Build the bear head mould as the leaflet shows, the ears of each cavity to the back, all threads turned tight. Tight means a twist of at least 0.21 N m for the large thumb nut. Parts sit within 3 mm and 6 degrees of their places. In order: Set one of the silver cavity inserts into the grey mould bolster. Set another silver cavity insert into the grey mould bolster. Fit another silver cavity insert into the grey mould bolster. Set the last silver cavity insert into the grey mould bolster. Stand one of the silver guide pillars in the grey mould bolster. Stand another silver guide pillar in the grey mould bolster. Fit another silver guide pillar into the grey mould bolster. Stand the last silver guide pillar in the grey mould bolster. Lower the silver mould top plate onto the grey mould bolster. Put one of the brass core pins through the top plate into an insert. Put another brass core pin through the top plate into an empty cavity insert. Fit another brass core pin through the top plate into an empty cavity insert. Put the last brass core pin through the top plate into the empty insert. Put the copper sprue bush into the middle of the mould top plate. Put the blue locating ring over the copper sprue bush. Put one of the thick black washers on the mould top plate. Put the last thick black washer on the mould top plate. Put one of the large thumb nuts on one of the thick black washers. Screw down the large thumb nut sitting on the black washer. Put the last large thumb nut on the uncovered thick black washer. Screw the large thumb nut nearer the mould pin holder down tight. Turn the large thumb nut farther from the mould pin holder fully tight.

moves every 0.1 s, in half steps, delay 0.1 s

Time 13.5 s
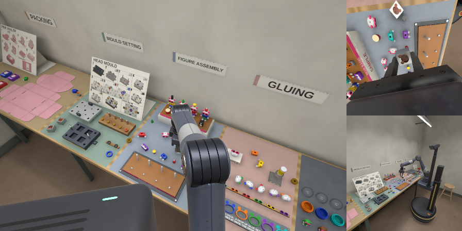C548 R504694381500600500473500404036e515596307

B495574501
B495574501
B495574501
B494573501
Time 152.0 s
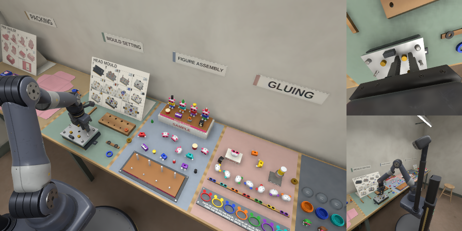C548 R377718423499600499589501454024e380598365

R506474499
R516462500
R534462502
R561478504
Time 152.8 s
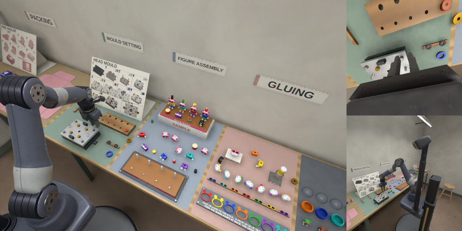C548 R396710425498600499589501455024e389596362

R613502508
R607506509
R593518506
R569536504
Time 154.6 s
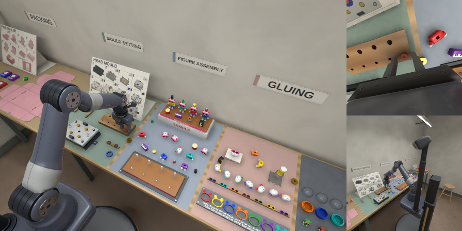C548 R432723428499600500589500455041e408608371

R500508498
hold
hold
R500498498502500500460
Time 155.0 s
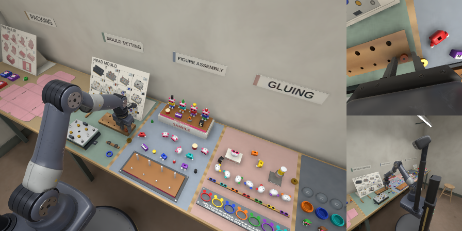C548 R432725428499600499589500454041e409609372

hold
hold
hold
hold
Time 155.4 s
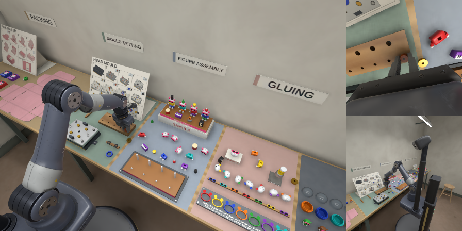C548 R432725428499600500589501454021e409609372

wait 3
R499490498
R499476498
R494452499
R484432496
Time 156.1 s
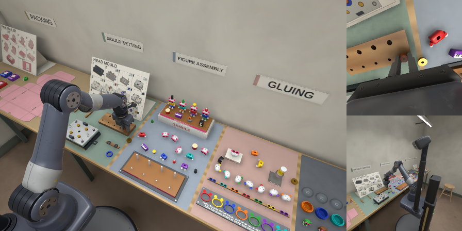C548 R432723428499600500589501455021e408607371

R463428493
R440440492
R416464488
R398484486
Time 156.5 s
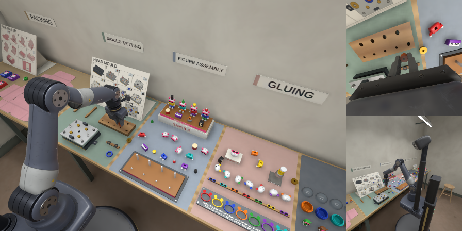C548 R424709427499600500589501455021e402599364

R388496486
R384498485
R384498485
R386498485
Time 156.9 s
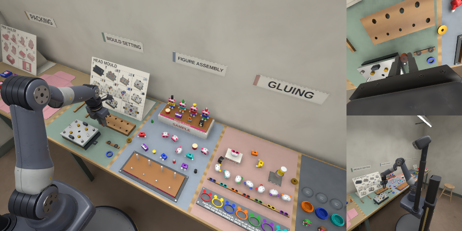C548 R400707424500600500589500454021e390595360

R393498485
R400500487
R420512489
R445522491
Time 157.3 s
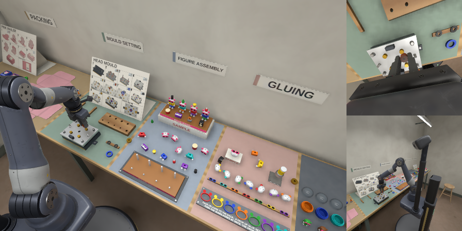C548 R376707422500600500589500455021e380593358

R468524495
R486522497
hold
R500502498
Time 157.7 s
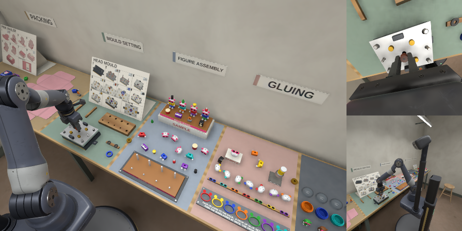C548 R368712421499600500589501454021e376595360

hold
hold
R502498499
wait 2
R502502499
R502504499
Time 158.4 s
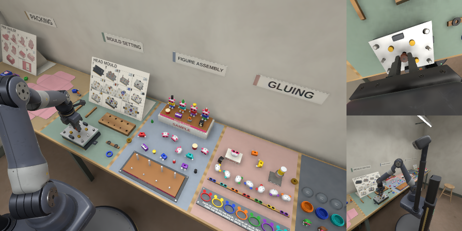C548 R368713421499600500589501454021e376595361

R502508499500500502500
R502510499
R502512499
R501514496
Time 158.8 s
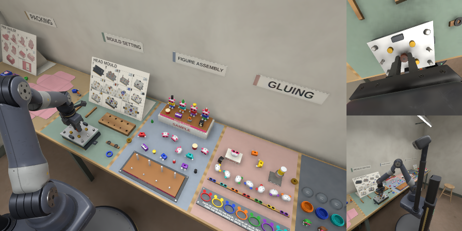C548 R368715421498600500589501454021e376596362

R501518496
R501522496
R501524496
R501524496
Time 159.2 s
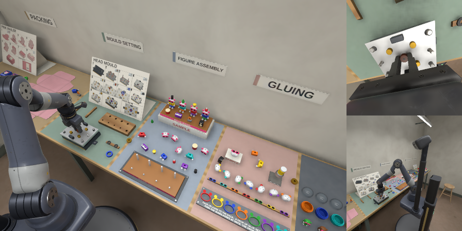C548 R368718421498600500589502454021e376597363

R501520496
hold
hold
R501510496
R501504496498500500510
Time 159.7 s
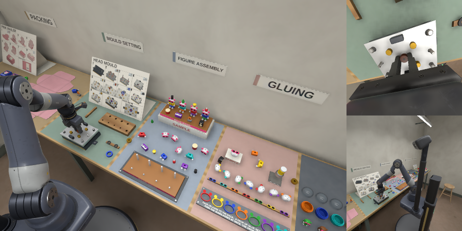C548 R368718421499600500589501454021e376598364

R501502496
hold
hold
R502498499
R502490499
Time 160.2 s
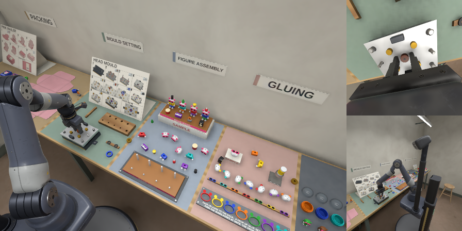C548 R368718421499600500589501454030e376598364

R505476497
R512464491
R525460483
R544472471
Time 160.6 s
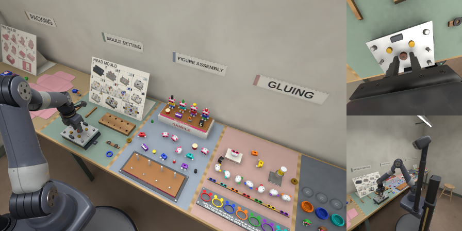C548 R369714420499600499589501454031e377595361

R565488458
R585496446
R595498438500500498523
R598500435
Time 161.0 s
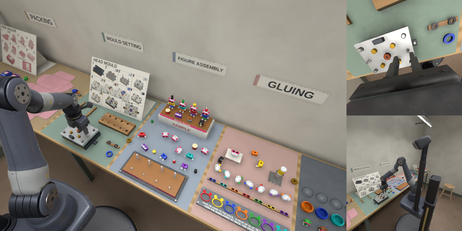C548 R382710412498600500589501454031e383591354

R599506437
R594522440
R583542446
R563560457
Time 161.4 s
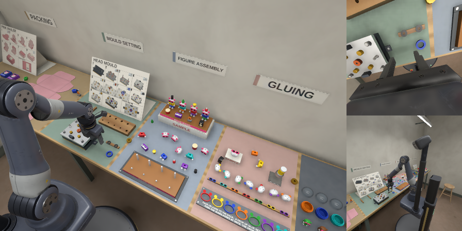C548 R403713398499600500589501454054e392588347

R544566471
R525550483
R510528492
hold
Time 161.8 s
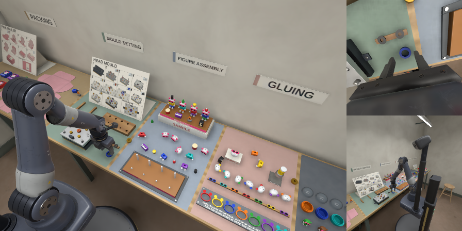C548 R414725392499600500589501454054e400592354

hold
hold
R500500498
hold
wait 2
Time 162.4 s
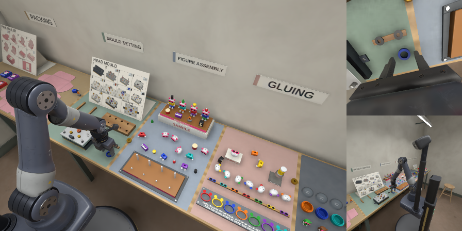C548 R414727391500600500589500454054e400593355

R500506500
R500514500
R502518500
R502516499
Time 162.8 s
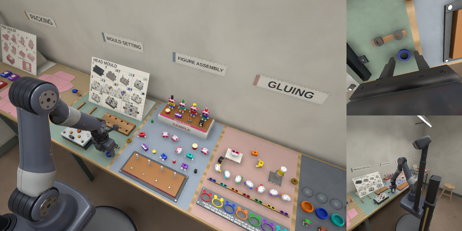C548 R414729391500600500589500454054e401594356

R500512498
R500508498
R500504500
hold
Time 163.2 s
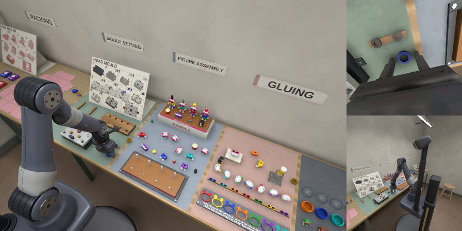C548 R414731391500600500589500454054e402596359

hold
R500498498500498500460
R500498498500498500460
R500500498500500500460
R500500498500500500460
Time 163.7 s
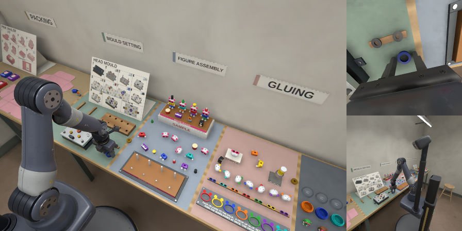C548 R414731391500600500589500455041e402596359

hold
hold
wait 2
R498488500
R493474504
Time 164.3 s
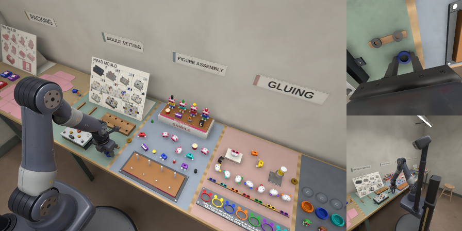C548 R414731391500600500589500455035e402596359

R478444515
R459418527
R433412540
R413422554
